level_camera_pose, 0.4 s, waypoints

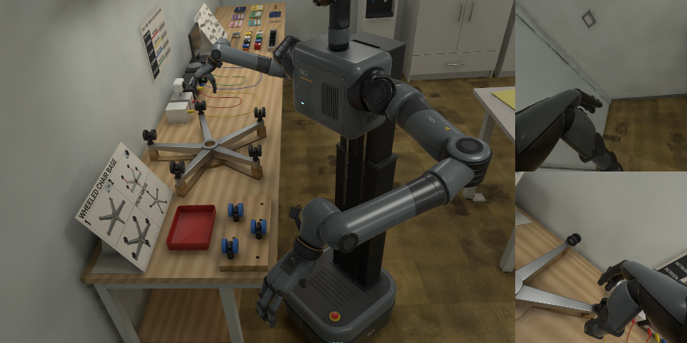R -319 816 1740, 0 100 0, -100 0 7, 67, tips 17 5 124, 27 88 125, 6 88 125, -13 40 66. L -12 787 563, 0 100 0, 81 0 59, 96, tips 17 13 122, 29 -106 123, 6 -107 125, -18 -107 121. Base. Camera 1032, -5 60 80, 100 9 0
R420704685500600500400500507067t500500500i500500500m500500500r500500500 L497697391500600500581500559096t500500500i500500500m500500500r500500500 B500500500

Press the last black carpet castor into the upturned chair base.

done
